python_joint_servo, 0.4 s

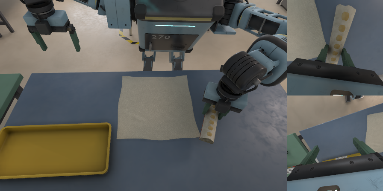R joints 37 112 21 114 120 -101 31, 372 -427 193, 0 0 -100, 0 100 0, 110. L joints 136 26 -93 88 101 -93 41, 553 114 71, -1 0 -100, 36 93 0, 42. Torso joints 306. Base. Camera 840 -121 557, -59 -1 -81, -3 100 1
right.servo_j([0.640, 1.958, 0.365, 1.990, 2.103, -1.766, 0.534])
right.gripper.move(0.110)
left.servo_j([2.376, 0.455, -1.616, 1.541, 1.770, -1.630, 0.719])
left.gripper.move(0.042)
torso.move(0.306)
base.move(0.000, 0.000, 0.000)

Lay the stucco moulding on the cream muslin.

right.servo_j([0.640, 1.956, 0.364, 1.990, 2.102, -1.765, 0.534])
left.servo_j([2.380, 0.346, -1.599, 1.511, 1.782, -1.630, 0.513])
left.gripper.move(0.030)
